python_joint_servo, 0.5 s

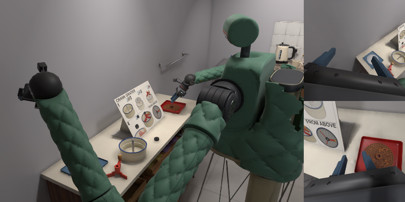R joints 51 83 -70 126 -117 41 18, 642 -390 113, 52 33 -79, 54 -84 1, 46. L joints 2 59 49 117 -92 87 -34, 568 670 497, 80 -31 -51, -53 -78 -35, 110. Torso joints 721. Camera -221 1087 834, 53 -75 -39, -81 -58 0
right.servo_j([0.894, 1.442, -1.229, 2.207, -2.042, 0.716, 0.313])
right.gripper.move(0.046)
left.servo_j([0.037, 1.031, 0.849, 2.039, -1.601, 1.526, -0.585])
left.gripper.move(0.110)
torso.move(0.721)

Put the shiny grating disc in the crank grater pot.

right.servo_j([0.949, 1.307, -1.244, 2.341, -2.132, 0.850, 0.415])
